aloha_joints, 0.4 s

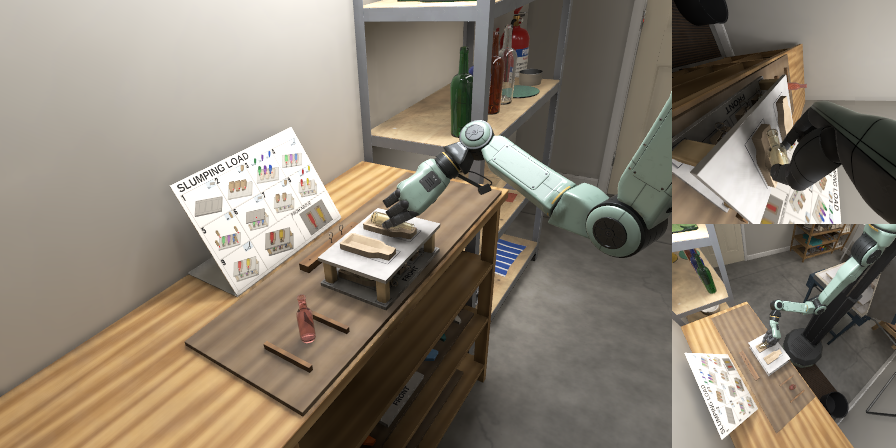R joints 26 10 99 50 -82 -123, 639 -109 127, 72 -8 -69, 10 99 0, 14, tips 20 34 149, 20 80 150, 8 54 75, -14 52 68. Torso joints 761. Base. Camera 218 786 697, 47 -72 -50, -86 -50 -10
[0.460, 0.167, 1.719, 0.869, -1.425, -2.141, 0.12, 0.020, 0.034, 0.149, 0.020, 0.080, 0.150, 0.008, 0.054, 0.075, -0.014, 0.052, 0.068, 0.761, 0.000, 0.000, 0.000]

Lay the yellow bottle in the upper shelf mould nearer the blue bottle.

[0.460, 0.167, 1.720, 0.869, -1.425, -2.140, 0.15, 0.020, 0.031, 0.149, 0.020, 0.082, 0.150, 0.008, 0.053, 0.076, -0.014, 0.052, 0.068, 0.761, 0.000, 0.000, 0.000]
